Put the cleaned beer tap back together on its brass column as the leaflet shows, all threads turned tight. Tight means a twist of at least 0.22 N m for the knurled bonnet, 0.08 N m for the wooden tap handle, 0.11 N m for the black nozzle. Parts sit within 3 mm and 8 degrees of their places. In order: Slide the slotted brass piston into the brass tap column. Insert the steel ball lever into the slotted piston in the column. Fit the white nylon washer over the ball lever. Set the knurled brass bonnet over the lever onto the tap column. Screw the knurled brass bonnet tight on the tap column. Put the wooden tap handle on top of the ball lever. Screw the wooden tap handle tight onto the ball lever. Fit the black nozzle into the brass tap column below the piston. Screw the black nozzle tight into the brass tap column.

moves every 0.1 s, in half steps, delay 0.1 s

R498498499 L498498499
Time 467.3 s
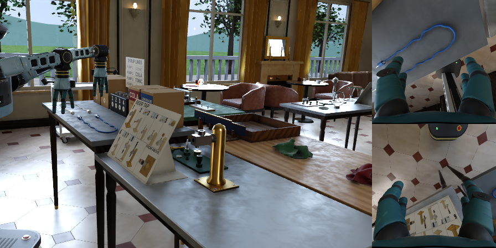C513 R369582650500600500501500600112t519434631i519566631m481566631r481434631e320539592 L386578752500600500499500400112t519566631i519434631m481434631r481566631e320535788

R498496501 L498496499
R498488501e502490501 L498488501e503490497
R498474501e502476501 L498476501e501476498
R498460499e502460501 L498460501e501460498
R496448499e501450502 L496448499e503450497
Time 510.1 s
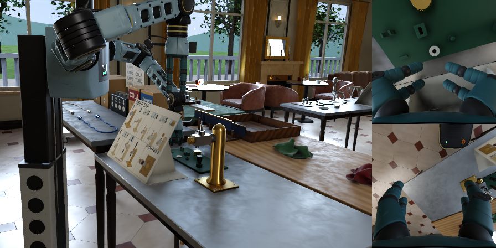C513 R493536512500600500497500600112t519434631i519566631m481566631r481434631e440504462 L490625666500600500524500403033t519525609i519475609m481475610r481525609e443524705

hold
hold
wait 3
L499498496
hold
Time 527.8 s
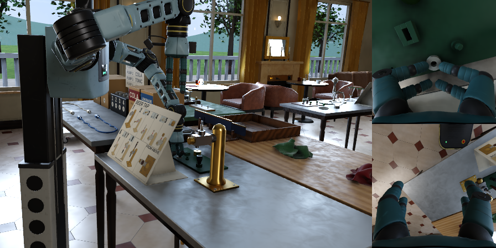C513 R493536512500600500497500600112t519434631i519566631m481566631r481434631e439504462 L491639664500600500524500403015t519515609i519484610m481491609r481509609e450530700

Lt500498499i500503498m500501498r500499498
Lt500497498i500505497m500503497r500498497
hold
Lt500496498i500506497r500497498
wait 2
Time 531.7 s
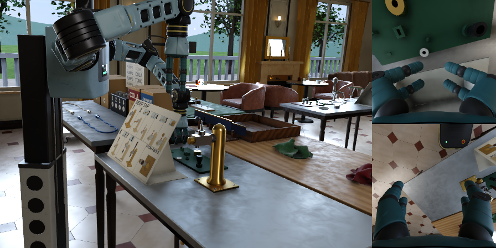C513 R493536512500600500497500600112t519434631i519566631m481566631r481434631e439504462 L494621654500600500526500403033t519525609i519475610m481475610r481525610e450525701

L481530528500504500500
L490516515
hold
hold
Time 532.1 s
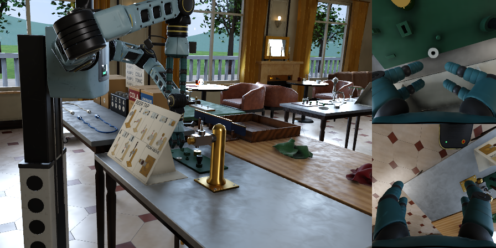C513 R493536512500600500497500600112t519434631i519566631m481566631r481434631e439504462 L491625658500600500524500403033t519525609i519475610m481475610r481525610e448526703

hold
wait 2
L499524502
L499548502e522512484
L499564502e527522478
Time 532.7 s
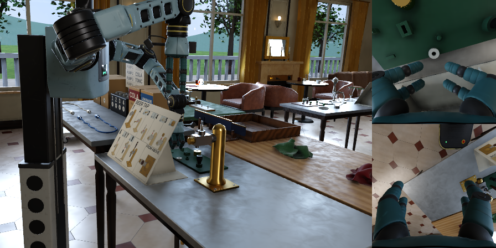C513 R493536512500600500497500600112t519434631i519566631m481566631r481434631e439504462 L491629658500600500524500403033t519525609i519475610m481476610r481525610e449527702

L498562501
L498550501
L498536501
L498520501
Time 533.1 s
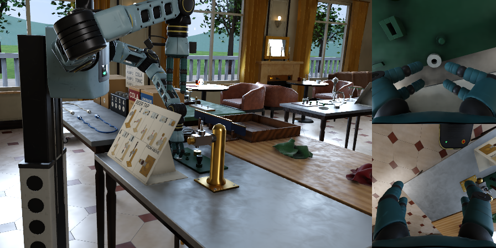C513 R493536512500600500497500600112t519434631i519566631m481566631r481434631e440505462 L491638658499600500524500403033t519525609i519475610m481476610r481525610e453530699

hold
L498502501
L498500501
Lt500495499i500503499m500504499r500496499
hold
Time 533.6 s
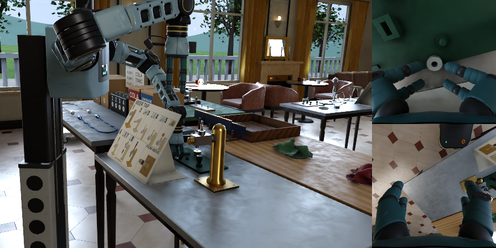C513 R493536512500600500497500600112t519434631i519566631m481566631r481434631e439505462 L491639658500600500524500403032t519524609i519476610m481476609r481524610e453531698

Lt500495500i500504500m500505500r500495500
Lt500495500i500505500m500505500r500495500
Lt500495500i500505500m500505500r500495500
Lt500495500i500505500m500505500r500495500
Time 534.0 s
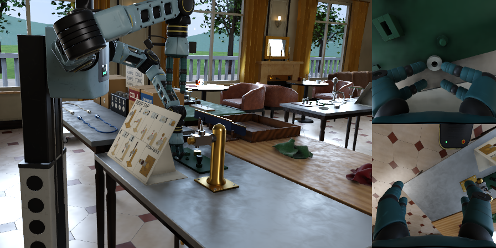C513 R493536512500600500497500600112t519434631i519566631m481566631r481434631e440505462 L491639658500600500524500403020t519517609i519481609m481482609r481518609e453531698

Lt500495500i500505500m500505500r500495500
Lt500495500i500505500m500505500r500495500
Lt500501500i500503500m500505500r500495500
Lt500501499i500501499m500505500r500495500
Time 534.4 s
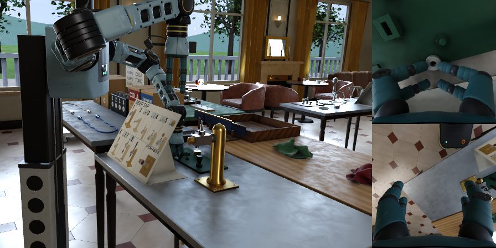C513 R493536512500600500497500600112t519434631i519566631m481566631r481434631e440505462 L491639658500600500524500403015t519514610i519483610m481487609r481513609e453531698

Lm500505500r500495500
Lm500505500r500495500
Lm500505500r500495500
Li500501500m500500499r500500499
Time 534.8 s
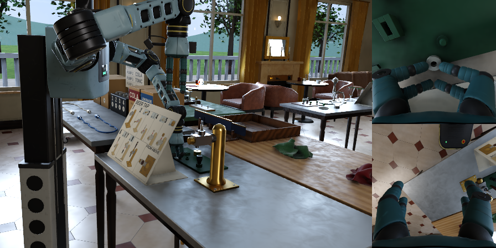C513 R493536512500600500497500600112t519434631i519566631m481566631r481434631e440505462 L491639658500600500524500403015t519515609i519484609m481493609r481507609e453531698

Lt500498499i500503498m500501498r500499498
Li500503499
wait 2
L498494501
L498488501
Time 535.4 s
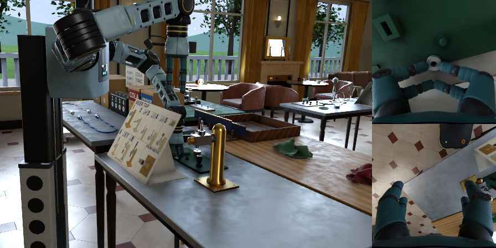C513 R493536512500600500497500600112t519434631i519566631m481566631r481434631e440505462 L491639658500600500524500403015t519515609i519484609m481493608r481507608e453531698

L500482500
L501478502
L502478501
L505478503
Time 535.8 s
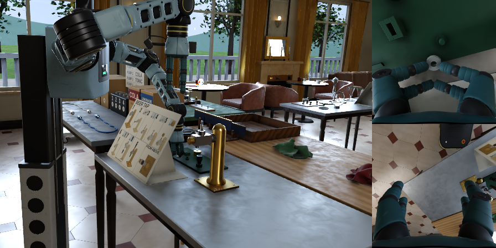C513 R493536512500600500497500600112t519434631i519566631m481566631r481434631e440505462 L492636658500600500524500403015t519515609i519484609m481493608r481507608e452530699

L507482502
L507486502
hold
hold
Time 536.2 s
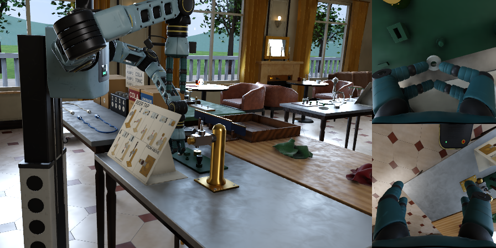C513 R493536512500600500497500600112t519434631i519566631m481566631r481434631e440505462 L493633659500600500524500403015t519515609i519484609m481493608r481507608e451529700

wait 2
L501494498
L505488495
L511476487500498500500
L517462479500496500500
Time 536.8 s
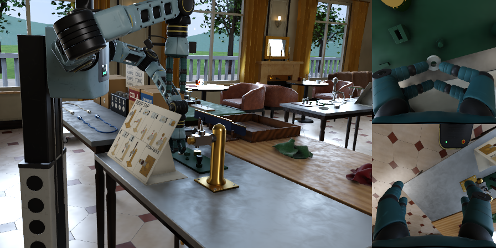C513 R493536512500600500497500600112t519434631i519566631m481566631r481434631e440505462 L494632658500600500524500403015t519515609i519484609m481493608r481507608e452528700

L525446470500494500500
L533432462500494500500
L540422458500494500500
L541416454500492500500
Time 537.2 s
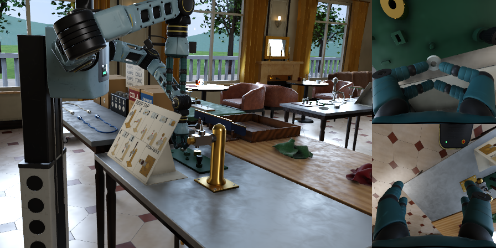C513 R493536512500600500497500600112t519434631i519566631m481566631r481434631e440505462 L498623654500600500527500404015t519515609i519484609m481493608r481507608e454525699

L543412451500492500500e533468477
L544410449500492500500
L541410445500492500500t500499500i500502499m500501500r500499500
L538410440500492500500t500496501i500504501m500503501r500497501
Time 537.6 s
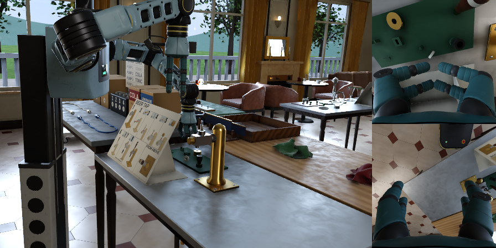C513 R493536512500600500497500600112t519434631i519566631m481566631r481434631e439504462 L506609646500600500531500405011t519514608i519486608m481493608r481507608e459520695

L530414434500490500500i500504501
L524416429500490500500t500496501i500504501
L521418424500492500500t500495500i500505500
L515424424500492500500t500495500i500505500
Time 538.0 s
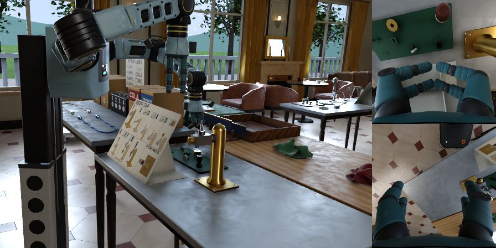C513 R493536512500600500497500600112t519434631i519566631m481566631r481434631e439504462 L511595635500600500537500407003t519509609i519491609m481494610r481506610e465515689

L508448444t500497500i500503500m500501499r500499499
Lt500499498i500502498m500505497r500495497
Lt500499498i500502498
hold
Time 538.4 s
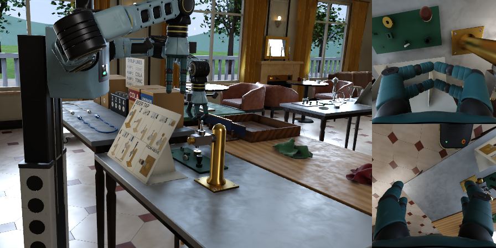C513 R493536512500600500497500600112t519434631i519566631m481566631r481434631e439505462 L513587626500600501539501408000t519506609i519493609m481494610r481506610e468513685

Li500502499
L494508508500496500500i500501499m500502498r500498498
L486532525500486500500t500506501i500494501m500494500r500506500
L475562546500474500500t500514502i500485502m500484501r500516501
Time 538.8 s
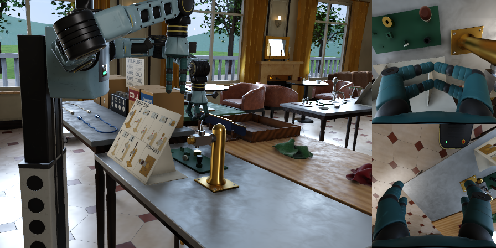C513 R493536512500600500497500600112t519434631i519566631m481566631r481434631e439505462 L513587626500600500540500408000t519507608i519493609m481494610r481506610e468514686

L463592570500462500500t500517502i500482502m500481501r500519501
L455610585500456500500t500514501i500485501m500484500r500516500
L453620594500450500500
L452620592499450498500
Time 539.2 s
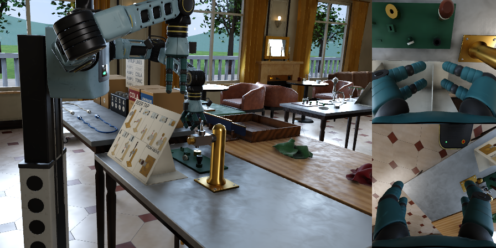C513 R493536512500600500497500600112t519434631i519566631m481566631r481434631e439505462 L507602637500600500558500419032t519524611i519476611m481476611r481524611e461520693

L455616587499452498500m500499500r500501500
L461604571499462498500
L473584547500476500500e487528506
L484560525500488500500e501518496
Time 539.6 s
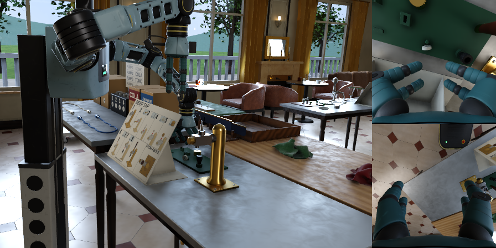C513 R493536512500600500497500600112t519434631i519566631m481566631r481434631e439504462 L501621650500600500577500436036t519526610i519474611m481474610r481526610e455527698

L492536510
L497518503
hold
hold
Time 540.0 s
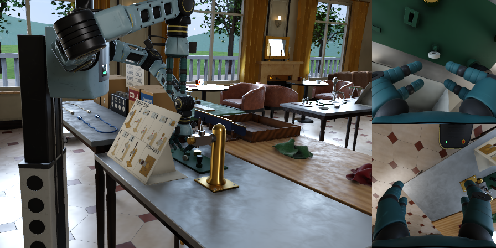C513 R493536512500600500497500600112t519434631i519566631m481566631r481434631e439504462 L500628652500600500579500439036t519526610i519474611m481474610r481526610e456528697

hold
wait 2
L498520501
L499540502
L499552502
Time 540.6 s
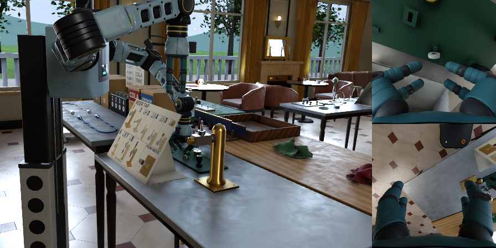C513 R493536512500600500497500600112t519434631i519566631m481566631r481434631e439504462 L499629652500600500579500439036t519526610i519474611m481474610r481526610e456529696

L499550502
L498540501
L498532501
hold
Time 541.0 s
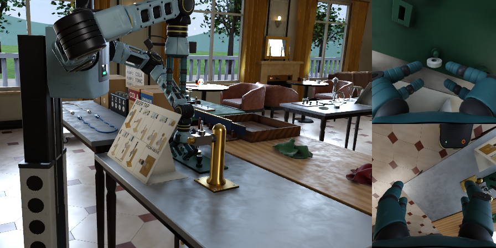C513 R493536512500600500497500600112t519434631i519566631m481566631r481434631e439504462 L500637653500600500579500439036t519526610i519474611m481474610r481526610e458533693

hold
hold
L498500501
Lt500497499i500504499m500504499r500496499
hold
